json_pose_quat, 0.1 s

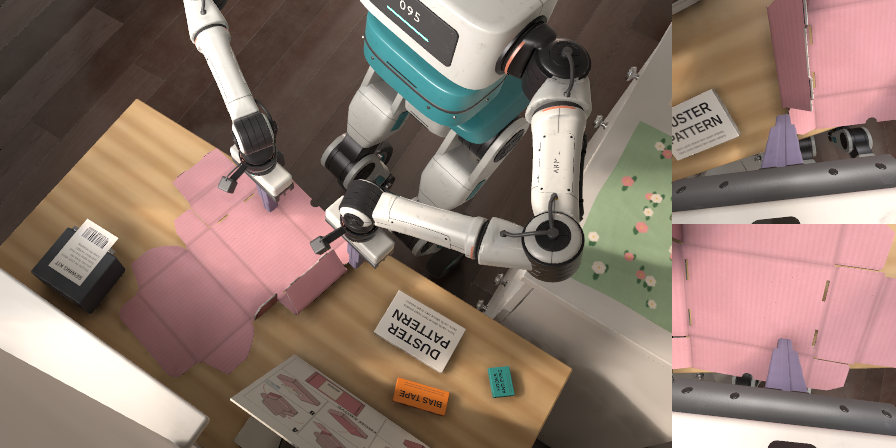R 453 -37 15, 0 9 -100, 1 -100 -9, 0. L 417 181 52, 0 2 -100, 1 -100 -2, 0. Base. Camera 786 476 1338, -28 -27 -92, -73 68 2
{"right": {"position": [0.453, -0.037, 0.015], "rotation": [0.043, -0.999, -0.004, -0.002], "gripper": 0.000}, "left": {"position": [0.417, 0.181, 0.052], "rotation": [0.010, -1.000, -0.005, 0.001], "gripper": 0.000}, "base": [0.000, 0.000, 0.000]}

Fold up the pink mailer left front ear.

{"right": {"position": [0.453, -0.036, 0.001], "rotation": [0.045, -0.999, -0.004, 0.001]}, "left": {"position": [0.419, 0.189, 0.042], "rotation": [0.000, -1.000, -0.004, 0.002]}}
